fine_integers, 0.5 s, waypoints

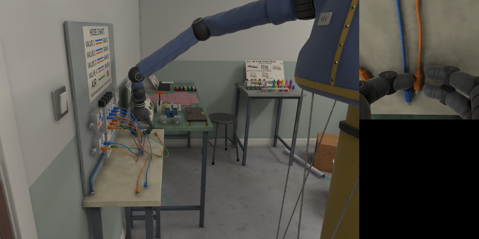R 731 -743 10, -4 -17 -99, 97 -26 0, 13, tips 0 -19 159, 15 17 160, -15 17 160. Base. Camera 870 772 606, -22 -92 -32, -97 23 1
73051,-74280,992,24015,18468,-2089,1348,0,-1904,15867,1517,1723,15955,-1517,1665,16020,0,0,0

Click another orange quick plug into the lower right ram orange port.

72908,-74226,-52,24008,18464,-2077,1015,0,-1921,15885,1517,1391,15998,-1517,1215,16020,1,3,0
